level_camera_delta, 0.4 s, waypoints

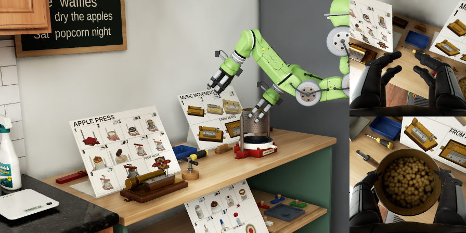R 358 414 2136, -61 77 19, 29 -1 96, 111, tips 18 -63 148, 18 64 148, -18 63 147, -18 -63 148. L 159 257 1948, -56 79 26, 44 2 90, 27, tips 18 22 146, 18 -21 146, -18 -21 146, -18 21 147. Base. Camera 592, -1 19 98, 100 4 0

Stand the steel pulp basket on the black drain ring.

R501530499500500501485t500537502i500439498m500436491r500563492 L500500499500500500499t500500500i500500500m500500500r500500500 B500500500
